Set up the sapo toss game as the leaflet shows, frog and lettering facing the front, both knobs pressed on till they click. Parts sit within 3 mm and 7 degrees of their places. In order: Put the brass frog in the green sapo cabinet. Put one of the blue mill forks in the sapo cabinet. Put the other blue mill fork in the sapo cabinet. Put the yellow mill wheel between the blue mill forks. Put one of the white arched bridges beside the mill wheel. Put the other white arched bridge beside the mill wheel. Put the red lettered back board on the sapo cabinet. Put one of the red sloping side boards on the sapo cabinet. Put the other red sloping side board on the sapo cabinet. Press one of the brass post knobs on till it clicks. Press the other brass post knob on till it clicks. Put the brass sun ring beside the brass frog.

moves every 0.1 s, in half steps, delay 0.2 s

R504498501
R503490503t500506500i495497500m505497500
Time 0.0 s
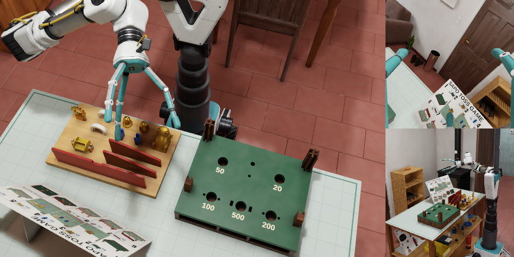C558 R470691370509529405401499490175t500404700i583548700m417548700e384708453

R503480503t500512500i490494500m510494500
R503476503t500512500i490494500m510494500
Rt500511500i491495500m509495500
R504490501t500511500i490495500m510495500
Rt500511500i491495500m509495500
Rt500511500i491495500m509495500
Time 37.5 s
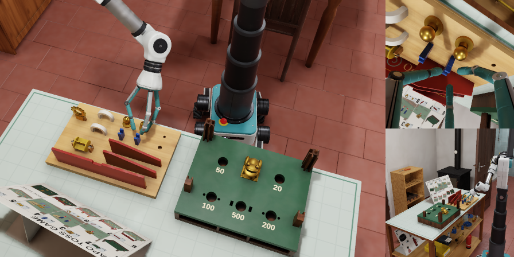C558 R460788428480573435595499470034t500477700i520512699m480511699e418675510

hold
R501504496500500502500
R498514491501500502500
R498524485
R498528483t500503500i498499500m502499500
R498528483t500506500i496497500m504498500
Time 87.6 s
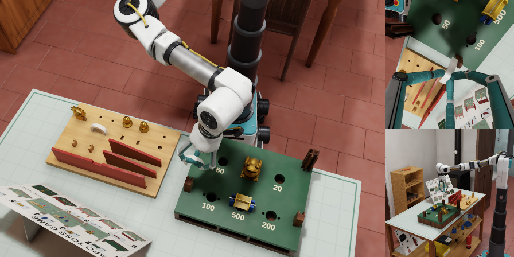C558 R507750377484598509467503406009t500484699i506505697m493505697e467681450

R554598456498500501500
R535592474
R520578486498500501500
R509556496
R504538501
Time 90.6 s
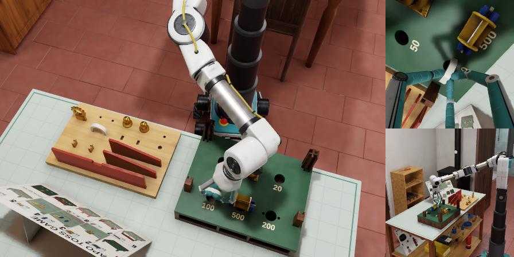C558 R520778366481598510470504405009t500484699i505505697m493505697e501687443

hold
Ri500488498m500489498
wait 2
Rt500510497i500494499m500494499
Rt500499500i500499500m500499500
Ri501500500m499500500
Rt500499500i502501500m498501500
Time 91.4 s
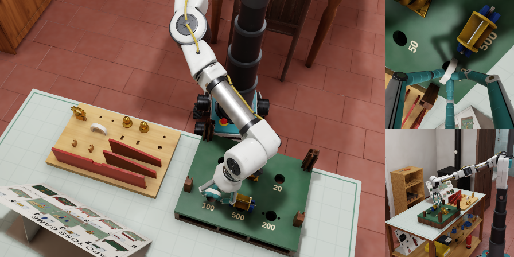C558 R520779366481598510470504405009t500483699i505505697m493505697e502688443

R501498504t500499500i503501500m497501500
Rt500498500i503501500m497501500
Rt500495500i509504501m492504501
Rt500496500i510504502m492504502
Rt500499500i508503502m493503502
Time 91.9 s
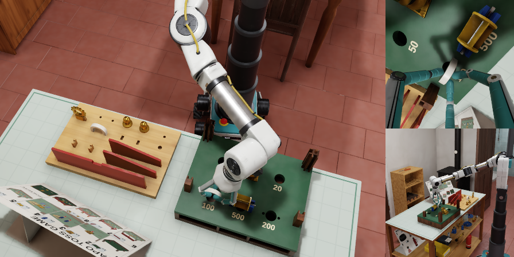C558 R520779366481598510470504405017t500479699i508507697m490507697e502688443

Ri504501501
Ri502501501
Rm499501500
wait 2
R503478503
R501460504t500499500i501500500m499501500e479482495
R489442512498500500500
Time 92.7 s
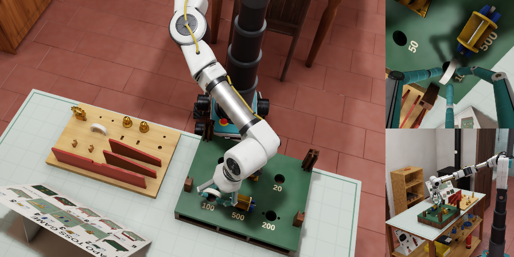C558 R520779366481598510470504405032t500477699i519511699m481511699e502688444

R471438524497500495500m499500500
R437444544497500489500
R411450560494500482500
R389462573492502475500
R379470579490502473500e317506597
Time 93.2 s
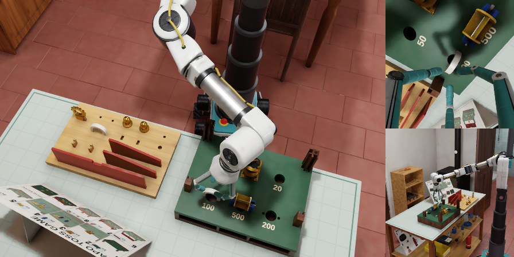C558 R516770369483598509470503405034t500476699i520511700m480512699e488686445

R376476583491502471500e329500608
R376482583490502473500e346492614
R379486581492500473500
R379490581492500473500
R379494581492500475500
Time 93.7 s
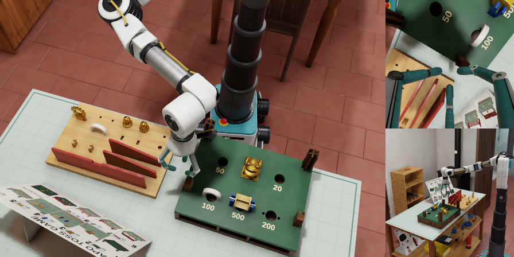C558 R494765383501600502470502405034t500476699i520511700m480511699e451687464

R379496581492502475500
R379498581491502477500
R379500581491500477500
R379504581493500478500
R379508579493500480500
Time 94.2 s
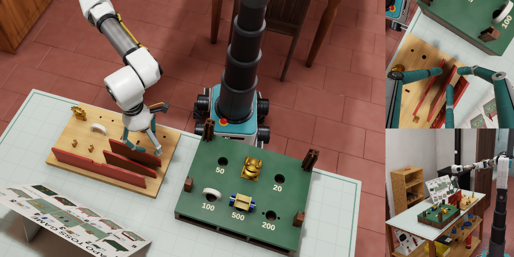C558 R470764398518598496469501405034t500476699i520511700m480511699e429683489

R379512579494500482500
R379514579494500482500
R381518580494502482500
R384524578494502484500
R386534579493502486500
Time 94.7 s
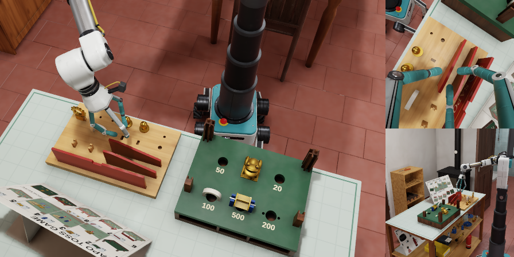C558 R446766414532594491470501405034t500476699i520511700m480511699e418673510

R390546576495500486500
R403560568495500488500e500506508
R422572557496500491500
R446572542498500493500
R468562529
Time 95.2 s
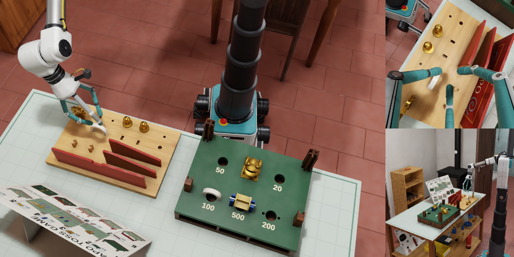C558 R424774428542590487469501405034t500476699i520511700m480511699e415668519

R485540517
R496520509
hold
hold
hold
